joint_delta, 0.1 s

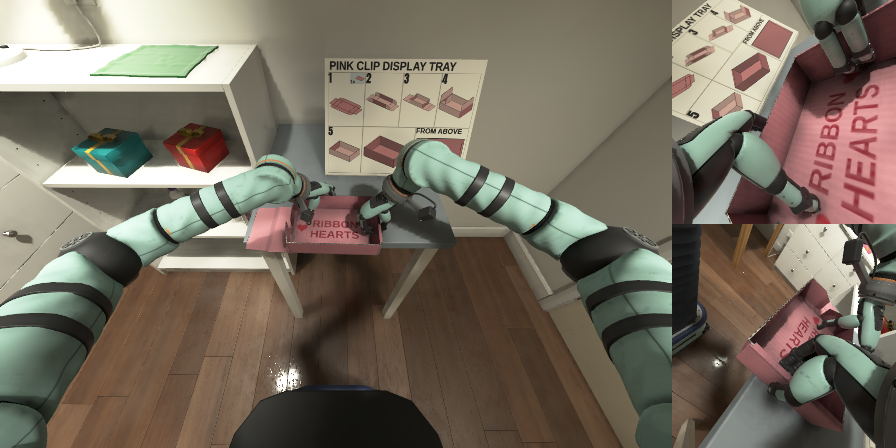R joints 71 47 -51 96 112 -91 -2, 518 -96 824, -2 -21 -98, 6 98 -21, 9, tips 13 29 104, 18 49 104, 3 51 104. L joints 70 40 -54 94 71 -69 44, 594 37 813, 4 -4 -100, -77 64 -6, 81, tips 13 12 102, 18 -81 106, 3 -90 105. Torso joints 161. Base. Head 0 39. Camera 198 -1 1266, 61 0 -79, 0 -100 0

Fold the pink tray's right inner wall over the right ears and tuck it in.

R503498499498501499501491t502523490i499488495m501495498 L485500501505475521493489t501492502i501502500m500500500 B500500500
